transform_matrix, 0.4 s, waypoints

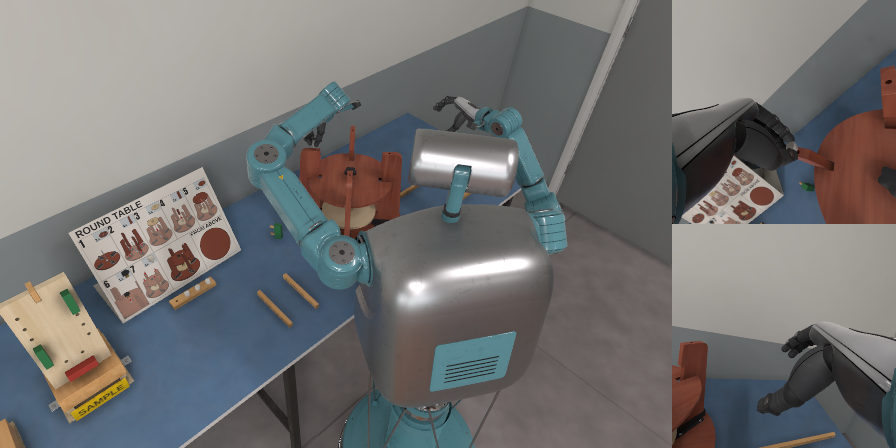R 619 -200 379, 43 51 -74, 88 -5 47, 81, tips 15 -2 124, 21 95 126, 4 94 125. L 633 200 348, 0 0 -100, -86 -50 0, 6, tips 14 -35 124, 22 -59 126, 4 -51 124. Base. Camera -607 409 1216, 70 -16 -70, -21 -98 2
right matrix: -0.206 0.880 0.428 0.619 0.857 -0.049 0.513 -0.200 0.472 0.473 -0.744 0.379; gripper: 0.081; thumb: 0.015 -0.002 0.124; index: 0.021 0.095 0.126; middle: 0.004 0.094 0.125
left matrix: 0.502 -0.865 0.001 0.633 -0.865 -0.502 -0.003 0.200 0.003 0.001 -1.000 0.348; gripper: 0.006; thumb: 0.014 -0.035 0.124; index: 0.022 -0.059 0.126; middle: 0.004 -0.051 0.124
base: 0.000 0.000 0.000

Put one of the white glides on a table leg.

right matrix: -0.206 0.880 0.428 0.619 0.857 -0.049 0.513 -0.200 0.472 0.472 -0.744 0.379; middle: 0.004 0.095 0.125
left matrix: 0.502 -0.865 0.001 0.632 -0.865 -0.502 -0.003 0.198 0.004 0.001 -1.000 0.342; gripper: 0.000; thumb: 0.017 -0.046 0.121; index: 0.021 -0.048 0.123; middle: 0.004 -0.050 0.124
